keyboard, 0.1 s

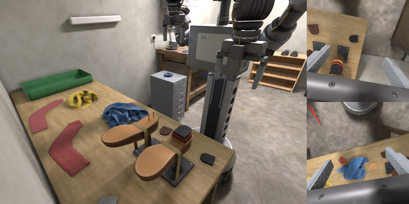R 104 128 912, 0 100 0, 68 0 -74, 110. L 261 199 481, 0 100 0, 68 0 -74, 110. Base. Camera 537, -2 49 87, 100 3 0

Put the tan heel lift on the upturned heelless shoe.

B 2 0 0.1
